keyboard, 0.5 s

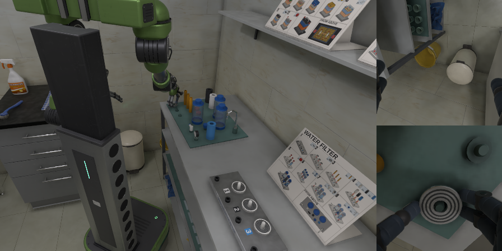R -78 858 1562, 0 100 0, -53 0 -85, 45, tips 0 -31 145, 12 32 146, -12 31 146. L -474 727 1300, 32 90 30, -92 37 -15, 126, tips 0 75 145, 12 -74 147, -12 -74 147. Base. Camera 883, 2 56 83, 100 -4 0

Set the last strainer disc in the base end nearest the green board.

R> d7 r53 s16 e2 x15 index 0 -1 0 middle 0 -1 0
